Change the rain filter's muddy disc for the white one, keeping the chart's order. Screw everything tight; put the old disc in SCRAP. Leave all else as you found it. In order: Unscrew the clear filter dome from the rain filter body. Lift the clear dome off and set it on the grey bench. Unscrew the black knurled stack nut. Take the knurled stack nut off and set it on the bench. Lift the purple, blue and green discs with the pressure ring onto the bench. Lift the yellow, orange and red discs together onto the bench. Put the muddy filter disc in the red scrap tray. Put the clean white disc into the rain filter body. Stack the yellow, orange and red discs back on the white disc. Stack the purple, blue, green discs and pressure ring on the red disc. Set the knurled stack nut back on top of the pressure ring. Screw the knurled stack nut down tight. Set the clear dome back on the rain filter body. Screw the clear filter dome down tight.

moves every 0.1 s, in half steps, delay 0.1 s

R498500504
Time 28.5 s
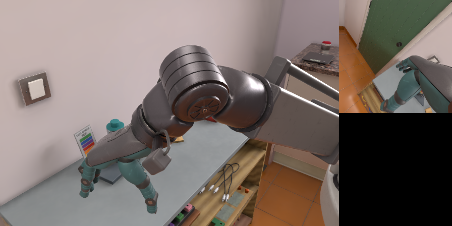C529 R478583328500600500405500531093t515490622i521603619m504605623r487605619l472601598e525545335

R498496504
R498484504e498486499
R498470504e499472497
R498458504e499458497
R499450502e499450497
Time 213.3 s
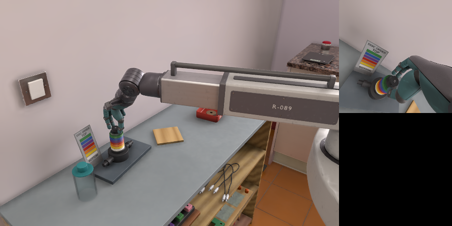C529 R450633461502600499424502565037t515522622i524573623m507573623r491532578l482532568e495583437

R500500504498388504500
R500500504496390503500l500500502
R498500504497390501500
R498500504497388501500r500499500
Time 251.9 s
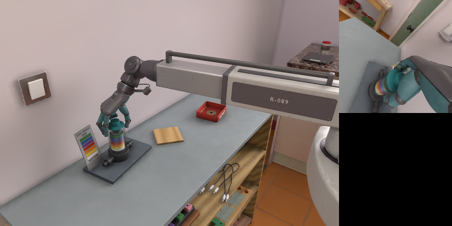C529 R450634461499600501427500432069t515505622i524588622m506590623r491531578l482533570e491584470

R498498504498430499500i500495500m500495500
R499500502498464499500t499498500i499500500m500495500
R499500502498492499500i499500500m500495500
R499500502498516499500m500495500
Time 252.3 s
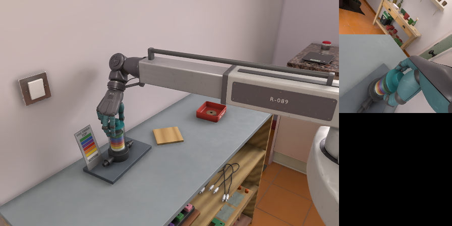C529 R450634461499600500470500405061t516507622i524582623m506584623r491531578l482533570e478585477

R499500502498542499500t500503500m500499500
R501500503500566500500t500511499i500496500m500496499r500500498l501500499
R501498503500590500500t501518498i500492500m500493499r500499496l501499496
R501498503500606500500t501519498i499490500m500490498l502499496
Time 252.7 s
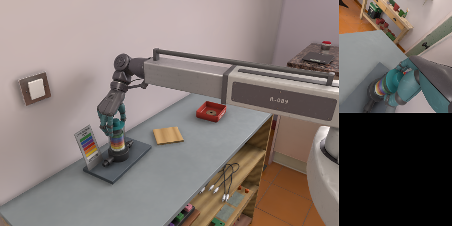C529 R450634462500600500446500416060t515507622i523582623m506582623r491531578l482533570e484585474

R502498501502614501500i499489500m500489498r500499496l502499496
R502498501502614501500t502519497i499488499m499487497r500499496l502500496
R502498501502612501500r500499496l501499496
R502498501502614501500r500499496l501499496
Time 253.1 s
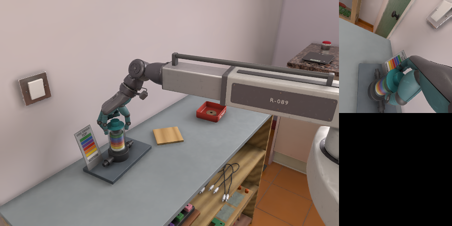C529 R450634462501600500402501479058t514510622i524582623m506582623r492530573l483531565e499584460

R503496499502614501500m500487498r500499496l500499496
R501496498502612501500
R501496498502612501500t502517498i499486500m500486498r500499496l500500498
R501496498503614499500r500499496l501501498
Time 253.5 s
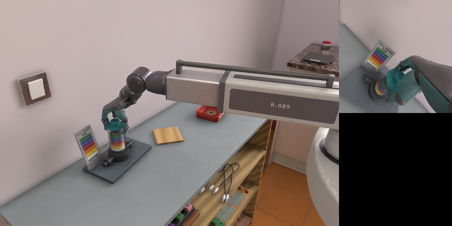C529 R450635462501600499417501556057t515511622i524583623m506583623r492529569l483530559e499584441

R501496498503614499500
R501496498503614499500
R501496498503614499500i498486499r500501497
R501496498501614498500
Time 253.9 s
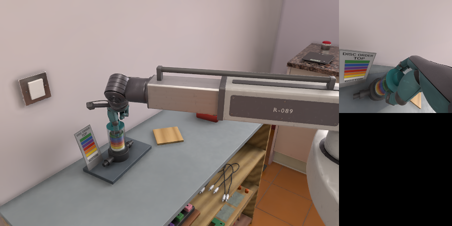C529 R450635462500600499484501599058t515510622i524583623m506583623r492528566l484531557e483585430

R499496497501614498500
R499494497501602498500t501511499i499492500m500492499r500500499
R499494497499570497500t500502500i500499500m500499500r500499500
R499494497499536497500t500499500i500501500m500501500
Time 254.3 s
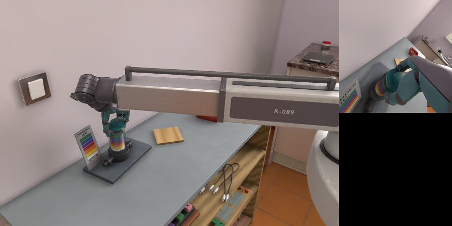C529 R450635462499600500559501581058t515510623i524582623m506582623r492528565l484531557e462585432

R499496497499514497500
Rt500499500i500500501m500500499
Rt500498500
Rt500496500i500502500m500503500
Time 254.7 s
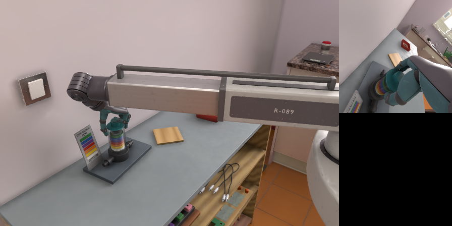C529 R450634462500600499571501570062t515508623i525586623m506585623r492528566l484531557e458585435

Rt500496499i499504499m500507500r500500503l499500502
R499498497501498498500i499504499m500506500r499503507l499500508
R500500500500492500500m500503500r499502507l499500506
R500502500500474500500i499502500l500500507
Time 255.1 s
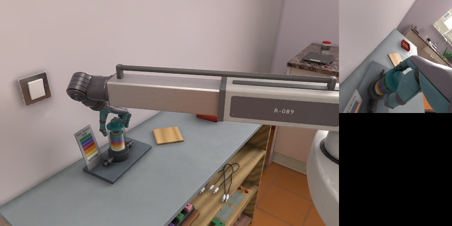C529 R450634462500600499571500570071t515504622i524591623m506591623r492528569l483531560e458584434

R502500501500452500500t500501500r500501503l500500505
R500498500500428500500i500499500r500501503l500500505
R501498503500406500500r500501503
R501500503500392500500i500498500r500501502
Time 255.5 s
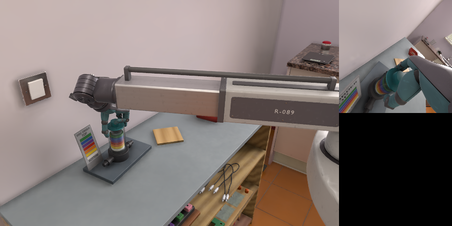C529 R450634461500600499545501589072t515505622i524592622m506591623r492530575l483531567e466585430

R502500501500386500500l500501502
R502500501500386500500
R502500501499388502500
R501500503499388502500l500501502
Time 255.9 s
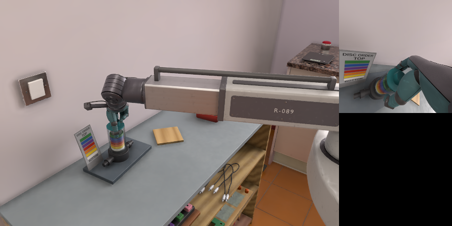C529 R450635461502600499468501595071t515505622i524590622m506591623r492531578l482531569e486584431

R501500503499388502500
R500500504499386502500
R500500504498388504500
R500500504496388503500
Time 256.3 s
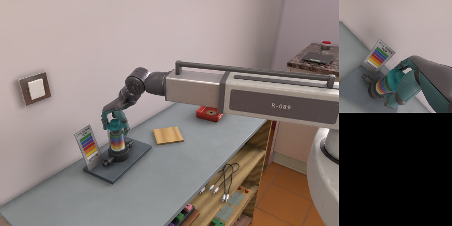C529 R450635461502600501409502542071t515505622i524590622m506591623r492531578l482532570e500584444

R498500504497388501500
R498498504497388501500
R499498502496386500500
R499500502496386498500t500503500i500492501m500497500
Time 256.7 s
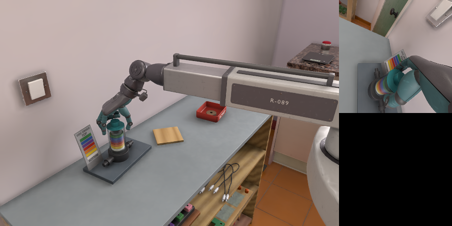C529 R450635461500600502407501463071t515505622i524590622m506591623r492531578l482532570e497585463

R497500501496386498500t500504500i500490501m500495500
R498500504496406498500
R498498504496436498500t500503500m500495500
R499498502498470499500t499498500i500502500m500495500
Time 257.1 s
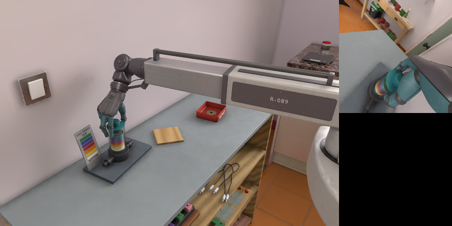C529 R450635462499600501459500409063t516507622i524583623m506587623r492531578l482532570e481585476

R499498502498496499500m500495500
R499500502498518499500i500502500m500495500
R501500503498540499500i500502500m500499500
R502500501500560500500t500507500i500498500m500496499r500499499l500500499
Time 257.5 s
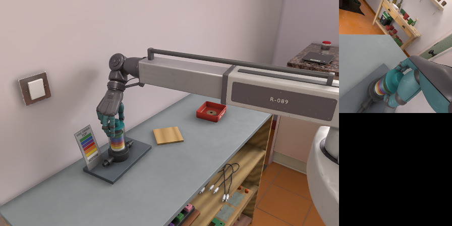C529 R450634462499600500466500406063t515505622i524585623m506582623r492531578l482532570e479585477

R502500501500578500500t501515499i499493500m500493498r500499496l501499497
R501500503500590500500t501519498i499491500m499490498l502499496
R499498502502594501500m499489498r500499496l502500496
R500500500502580501500t501517498i500491500m499487498r500499496l502500496
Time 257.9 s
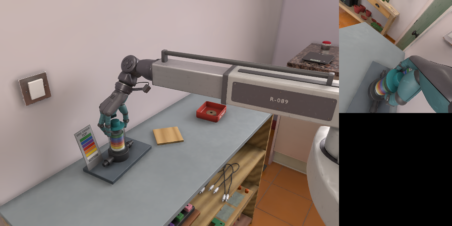C529 R450635462500600500423500436058t515510622i523583623m506583623r492531575l482531568e491585470

R500502500501552503500r500499496l501499496
R501502503499526502500r500499496l501499496
R501502503i499491500r500499496l501499496
Rr500499496
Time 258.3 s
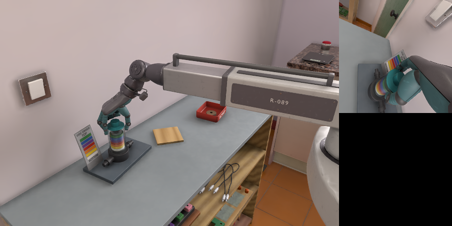C529 R450635462500600500404500473057t515510622i524583623m506583623r492529571l484530562e498585461

Rr500499496l500500498
Rr500499496l500501498
R502502501502508501500t502525495i499486499m500482496r500500496
R502502501502522501500t502528494i499485499m500480495l500501499
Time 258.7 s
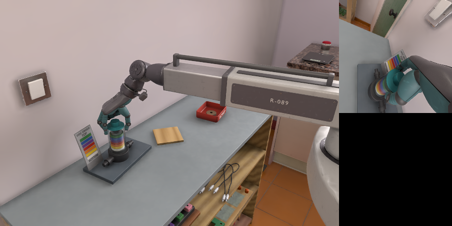C529 R450635462500600500404500474057t515510622i524583623m506583623r492528567l483530558e498585461

R502504501500546500500t502529494r500500497
R500502500500572500500i498485499r500500497
R502502501499566502500
R502502501501536503500
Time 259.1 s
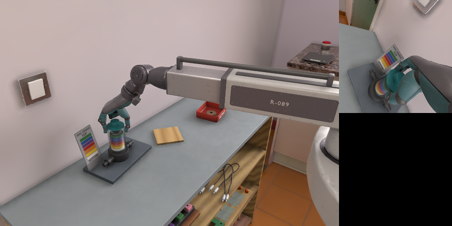C529 R450635462500600500401500511056t514511622i524582623m506583623r492528564l483531557e501585453

hold
R502502501500502500500
hold
hold
R502502501500516500500
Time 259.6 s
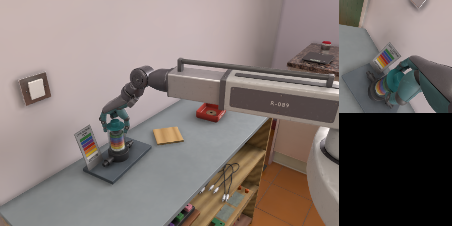C529 R450635462500600500402500521056t515511622i524582623m506583623r492528564l483531557e501585449

R502502501500534500500
R502504501500560500500
R502502501502574501500
R502502501502554501500
